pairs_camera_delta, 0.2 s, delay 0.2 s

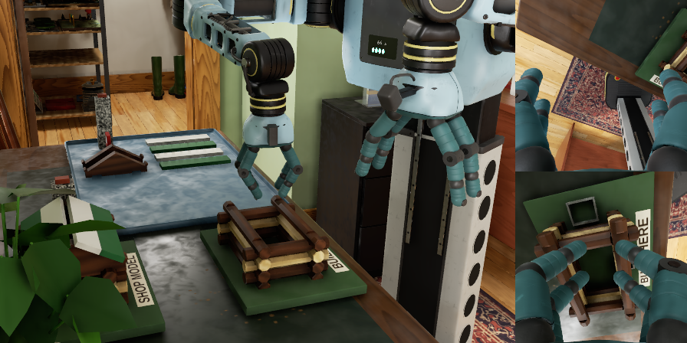R 19 26 1091, 1 94 35, 99 -6 14, 27, tips 19 -22 130, 19 22 131, -19 22 131, -19 -22 131. L 194 5 770, -1 94 35, -72 -25 64, 112, tips 19 66 131, 19 -66 131, -19 -66 131, -19 66 131. Base. Camera 527, 1 -94 -35

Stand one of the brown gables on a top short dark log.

R: position x=-96 y=-36 z=+93 rotation rx=+0.6 ry=+21.5 rz=+8.7 grip=-1 thumb thumb_x=+0 thumb_y=+0 thumb_z=+0 index index_x=+0 index_y=+0 index_z=+0 middle middle_x=+0 middle_y=+0 middle_z=+0 ring ring_x=+0 ring_y=+0 ring_z=+0 | L: position x=+0 y=+0 z=+0 | base forward=+0 left=+0 turn_left=+0.0
